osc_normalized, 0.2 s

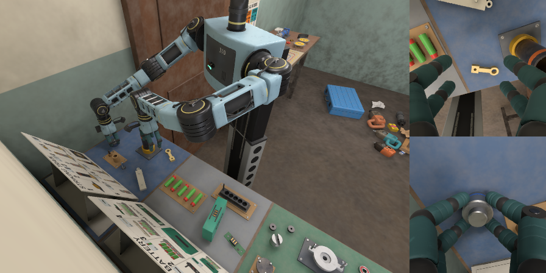R 571 -269 888, 0 0 -100, -9 100 0, 17, tips 19 -17 131, 19 17 131, -19 16 131, -19 -17 131. L 420 -26 1033, 0 -1 -100, 9 -100 1, 59, tips 19 38 131, 19 -38 131, -19 -38 131, -19 38 131. Base. Camera 537 637 1675, -36 -63 -69, -88 48 2

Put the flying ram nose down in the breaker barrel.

[0.000, 0.000, 0.000, 0.000, 0.000, 0.000, 1.00, 0.000, 0.038, -0.015, 0.000, -0.058, -0.026, 0.000, -0.057, -0.025, 0.000, 0.058, -0.029, 0.002, -0.002, -0.001, 0.000, 0.000, 0.000, -0.08, 0.000, 0.000, 0.000, 0.000, 0.000, 0.000, 0.000, 0.000, 0.000, 0.000, 0.000, 0.000, 0.000, 0.000, 0.000]
